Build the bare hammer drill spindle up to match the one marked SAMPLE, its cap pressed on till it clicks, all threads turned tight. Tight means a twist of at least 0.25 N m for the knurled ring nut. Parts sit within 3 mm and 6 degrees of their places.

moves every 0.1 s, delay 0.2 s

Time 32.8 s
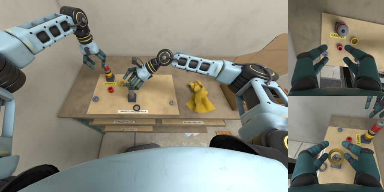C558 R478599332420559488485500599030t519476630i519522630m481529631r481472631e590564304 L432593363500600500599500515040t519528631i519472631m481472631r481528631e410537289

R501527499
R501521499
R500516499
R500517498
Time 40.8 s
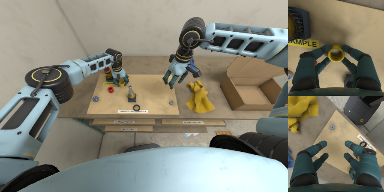C558 R536591329500600499422500438042t519471631i519529631m481529631r481472631e604534294 L459635363500600500599500515026t519521631i519479631m481479631r481521631e429558295

Lt500490496i500515494m500515494r500485494
Li500516494m500516494
Lm500514495r500486495
Li500514495
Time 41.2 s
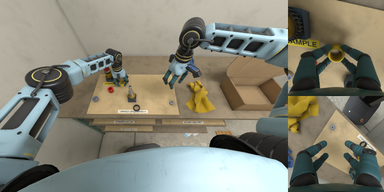C558 R536591328500600499422500438042t519471631i519529631m481529631r481472631e604534294 L459635363500600500599500515021t519519630i519482630m481482630r481519630e429558295

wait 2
L499488499
L500475497
L504458491
L510445483t499494498i500511496m500510496r500489496
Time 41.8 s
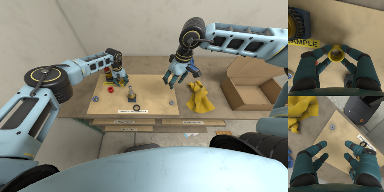C558 R536591328500600499422500438042t519471631i519529631m481529631r481472631e604534294 L459634363500600500599500515021t519519630i519482630m481482630r481519630e429558295

L516437474t499493498i500513495m500512495r500487495
L521433467i500514495m500513495r500486495
L524434462
L526438459
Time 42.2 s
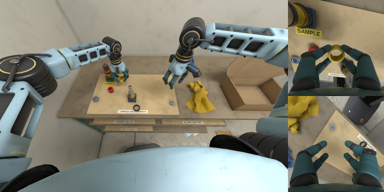C558 R536591328500600499422500438042t519471631i519529631m481529631r481472631e604534294 L462616358500600501599500515021t519519630i519482630m481482630r481519630e422548294

L528455455
L531474451
L529491454
L524500463e500493498
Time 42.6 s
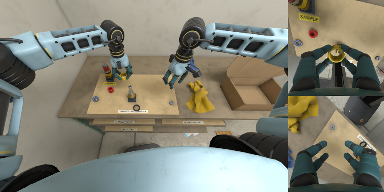C558 R536591329500600499422500438042t519471631i519529631m481529631r481472631e604534294 L473597342500600501599500515021t519519630i519482630m481482630r481519630e415535291

L514503476
hold
L502500495
hold
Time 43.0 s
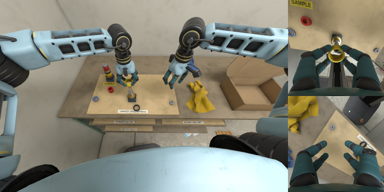C558 R536591329500600499422500438042t519471631i519529631m481529631r481472631e604534294 L479597333500600501599500515021t519519630i519482630m481482630r481519630e415533291

hold
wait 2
L500507498
L500516498
L500526498
